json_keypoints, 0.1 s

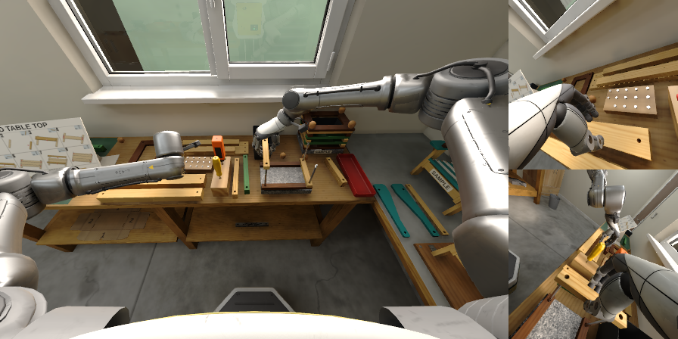R 643 -46 194, 0 0 -100, -6 100 0, 18, tips 16 33 134, 25 67 135, 6 67 135, -11 66 131. L 624 318 123, 0 0 -100, -77 -63 0, 35, tips 14 -25 134, 25 -76 135, 7 -76 135, -11 -77 132. Base. Head 0 49. Camera 135 1 669, 66 0 -75, 0 -100 0
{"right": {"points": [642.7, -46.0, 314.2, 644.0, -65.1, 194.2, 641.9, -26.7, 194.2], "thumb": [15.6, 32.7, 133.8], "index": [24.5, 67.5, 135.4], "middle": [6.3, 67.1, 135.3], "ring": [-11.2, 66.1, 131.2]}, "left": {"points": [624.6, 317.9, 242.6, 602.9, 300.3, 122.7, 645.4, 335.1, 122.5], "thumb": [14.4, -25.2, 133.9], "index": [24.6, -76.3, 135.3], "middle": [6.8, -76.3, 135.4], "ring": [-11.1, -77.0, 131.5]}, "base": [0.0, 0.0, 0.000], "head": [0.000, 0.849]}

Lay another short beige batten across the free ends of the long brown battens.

{"right": {"points": [643.1, -40.8, 311.2, 643.9, -56.7, 191.7, 642.4, -33.3, 190.9], "thumb": [16.7, 59.7, 123.7], "index": [22.8, 52.2, 130.2], "middle": [6.6, 61.0, 133.1], "ring": [-11.2, 61.5, 129.9]}, "left": {"points": [624.6, 317.8, 242.6, 603.0, 300.3, 122.7, 645.3, 335.0, 122.5], "thumb": [14.7, -25.1, 133.9], "ring": [-11.8, -77.6, 131.5]}, "base": [0.1, 0.2, 0.000]}
